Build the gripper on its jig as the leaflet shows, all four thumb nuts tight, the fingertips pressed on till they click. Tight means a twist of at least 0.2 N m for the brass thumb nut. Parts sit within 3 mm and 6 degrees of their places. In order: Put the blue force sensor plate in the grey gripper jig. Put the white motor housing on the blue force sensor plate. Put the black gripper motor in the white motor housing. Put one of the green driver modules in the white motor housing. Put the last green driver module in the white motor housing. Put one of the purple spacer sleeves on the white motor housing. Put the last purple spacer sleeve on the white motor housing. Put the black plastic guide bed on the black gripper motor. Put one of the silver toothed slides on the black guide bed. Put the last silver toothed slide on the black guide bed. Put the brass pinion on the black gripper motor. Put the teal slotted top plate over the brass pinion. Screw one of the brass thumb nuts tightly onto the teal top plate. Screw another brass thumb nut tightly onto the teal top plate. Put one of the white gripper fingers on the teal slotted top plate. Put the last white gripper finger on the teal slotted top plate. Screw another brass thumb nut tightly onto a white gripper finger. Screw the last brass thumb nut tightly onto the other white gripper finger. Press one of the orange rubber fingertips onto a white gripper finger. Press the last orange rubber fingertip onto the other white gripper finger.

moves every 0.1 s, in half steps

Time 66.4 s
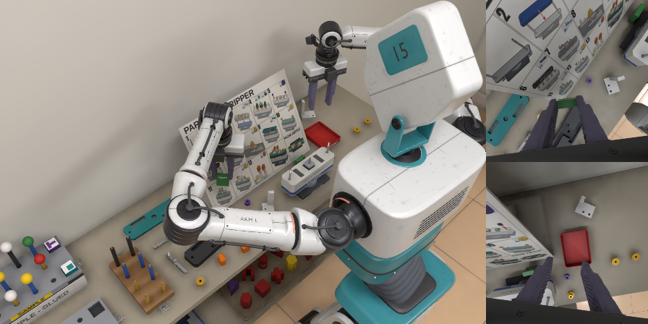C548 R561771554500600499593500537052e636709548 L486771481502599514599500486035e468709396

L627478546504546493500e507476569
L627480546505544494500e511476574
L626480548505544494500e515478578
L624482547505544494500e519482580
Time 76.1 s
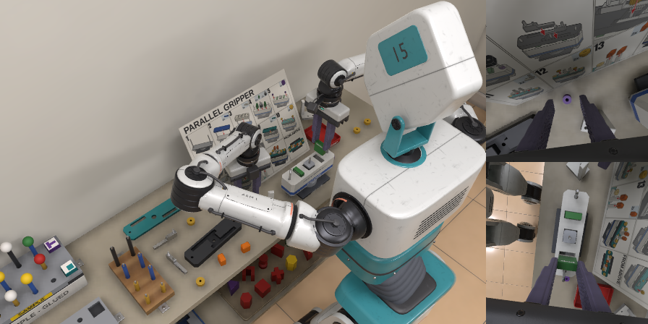C548 R558776514500600499434501575035e625714548 L501803484500600501590499544047e470712419

R501528498e497508501
R501532498e497510501
R500530500e499512502
R500524500e504508502
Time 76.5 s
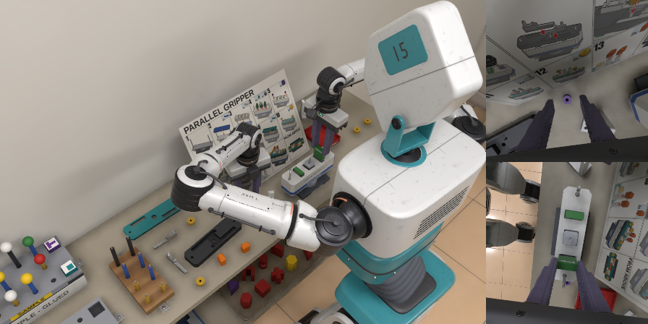C548 R558782514500600499434501575035e625716548 L501803484500600501590499544047e470712420

R500516500e500504500
Re500502500
R500502500
hold
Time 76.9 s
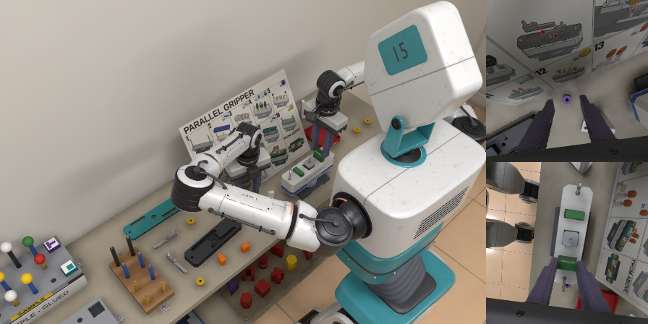C548 R558784514500600499434501575035e625717548 L501803484500600501590499544047e470712419

hold
R500508500
R500518500
R500526500
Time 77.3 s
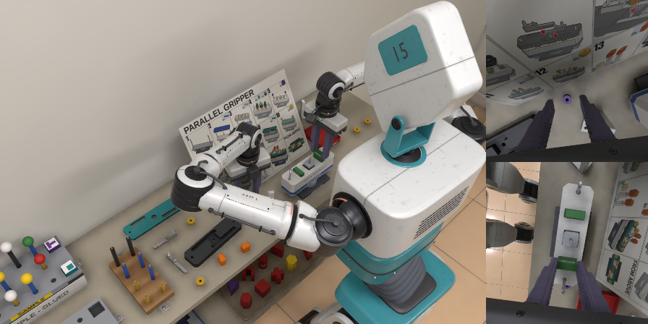C548 R558786514500600499434501575035e625718548 L501803484500600501590499544047e470712419

R500526500502498501500
R501520498
R500514500
hold
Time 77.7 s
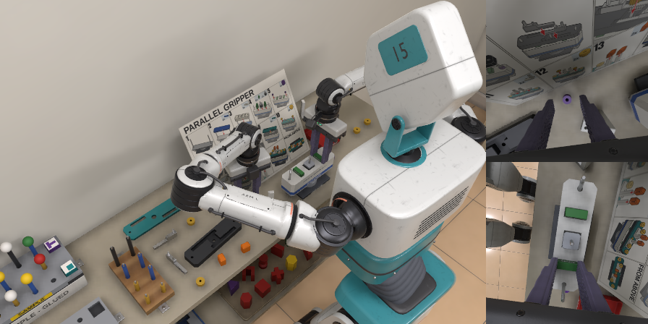C548 R558790514500600500433500575035e625720549 L501803484500600501590499544047e470712419

hold
hold
R500506500500500500512 L500500500500500500487
hold
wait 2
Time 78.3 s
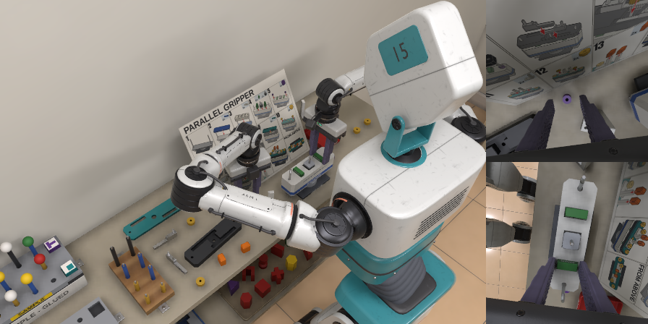C548 R558791514500600500433500575047e625720549 L501803484500600501590499544038e470712419

hold
hold
R500494500 L498506499
R500480500 L498518499
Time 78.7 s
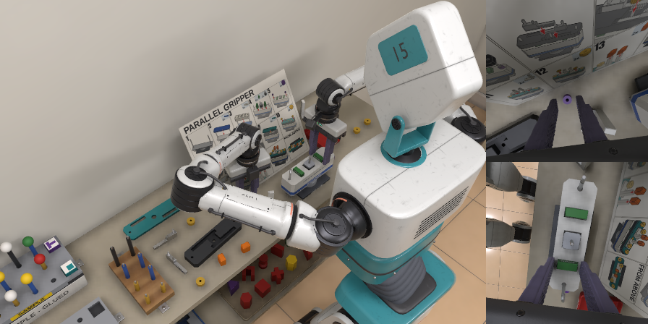C548 R558790514500600500433500575047e625720549 L501804484500600501590500544034e469712419

R504460505500504500500 L500526500
R515440515500510500500 L502530501
R533438536498518499500 L500528500
R553446559498528499500 L500520500e503500508
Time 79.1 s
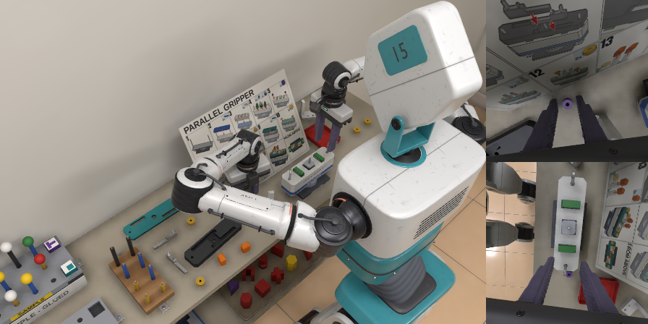C548 R563778519500600499441501581047e630715549 L501810484500600501590499544034e469715421

R558466571500534500500 L500510500e501496503
R550490572500532500500
R538510561501526498500
R524522544501518498500
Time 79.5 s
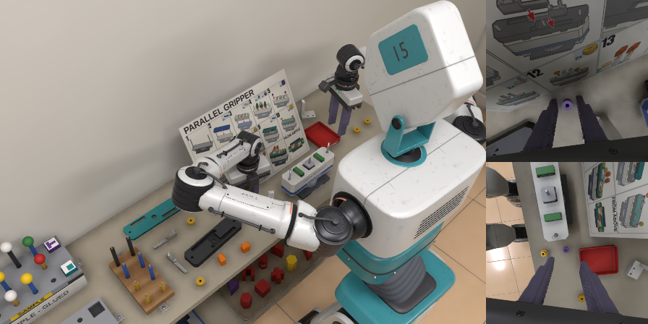C548 R573777534499600499460501592047e646715549 L501810484500600501590499544034e469715421

R513526527501512498500
R506524510
R501516503
hold
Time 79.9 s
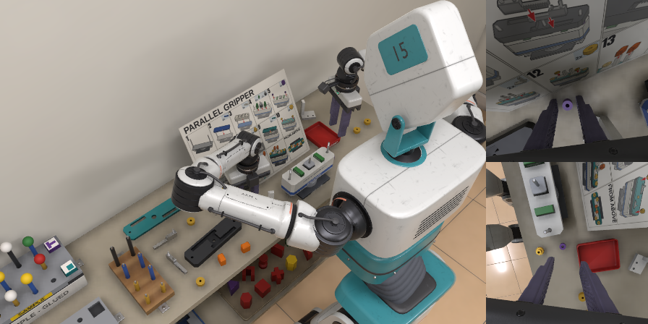C548 R574781536500600499464501593047e648718550 L501810484500600501590499544034e469715421

hold
hold
L500500500500500500466
hold
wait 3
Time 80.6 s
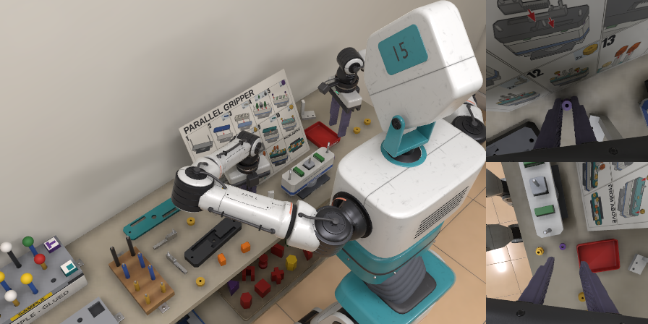C548 R574781536500600499464501593047e648718550 L501810484500600501590499544017e469715421

hold
L500494500
L500484500
L504464505
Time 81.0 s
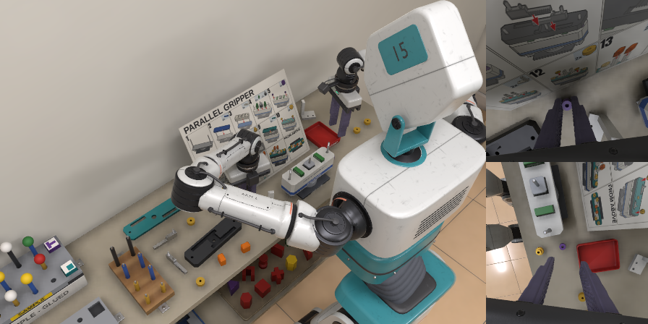C548 R574781536500600499464501593047e648718550 L501808484500600501590500544016e469714421

L513442509
L530422516
L548408521500500500500
L563406522e526446532
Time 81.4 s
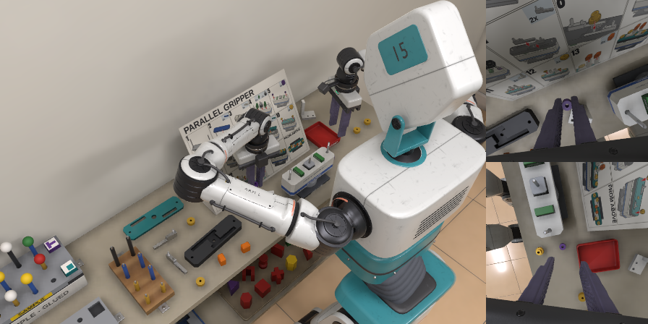C548 R574781536500600499464501593047e648718550 L508790488500600502590499544016e472707423

L573412520
L576422515
L571436510
L562450507
